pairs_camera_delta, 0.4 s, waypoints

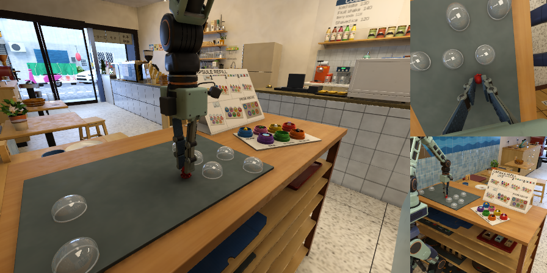R -49 64 461, -1 94 35, 70 26 -67, 19. Base. Camera 272, 1 -94 -35

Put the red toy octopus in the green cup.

position x=+30 y=-57 z=+4 rotation rx=+0.3 ry=-3.7 rz=-1.1 grip=-5 | base forward=+0 left=+0 turn_left=+0.0
